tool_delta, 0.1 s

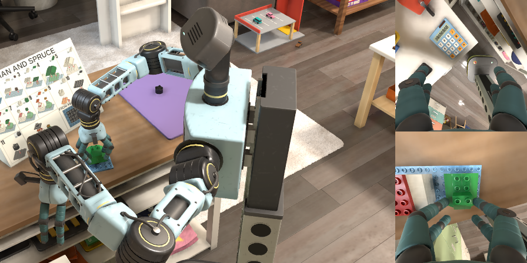R -292 1166 1301, 4 100 3, 94 -5 34, 40, tips 18 -28 131, 19 28 131, -19 28 131, -19 -28 131. L -284 945 834, 0 100 0, 14 0 99, 112, tips 19 66 131, 19 -66 131, -19 -66 131, -19 66 131. Base. Camera 1231, 2 63 78, 100 -3 0

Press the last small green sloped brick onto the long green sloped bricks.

R500502481500499500499t500500500i500500500m500500500r500500500 L500500500 B500500500
